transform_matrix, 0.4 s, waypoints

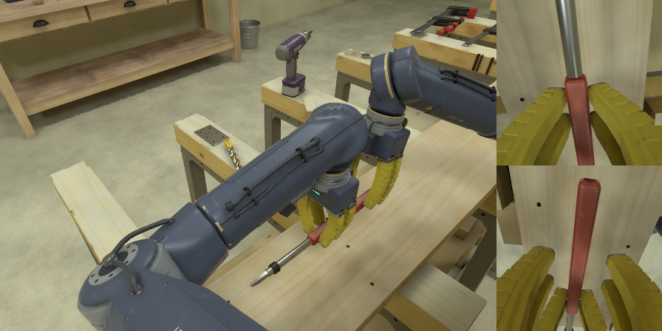R 493 -149 180, -2 21 -98, -100 -9 0, 50. L 484 -45 140, 3 -3 -100, 100 8 3, 17. Camera 173 306 668, 67 -41 -62, -56 -83 -5
right matrix: 0.084 -0.996 -0.017 0.493 -0.974 -0.086 0.208 -0.149 -0.209 -0.001 -0.978 0.180; gripper: 0.050
left matrix: -0.083 0.996 0.028 0.484 0.996 0.084 -0.033 -0.045 -0.035 0.025 -0.999 0.140; gripper: 0.017

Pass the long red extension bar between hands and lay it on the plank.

right matrix: 0.086 -0.996 -0.018 0.491 -0.980 -0.087 0.176 -0.125 -0.177 0.002 -0.984 0.147
left matrix: -0.083 0.996 0.028 0.484 0.996 0.084 -0.037 -0.045 -0.039 0.025 -0.999 0.141; gripper: 0.004
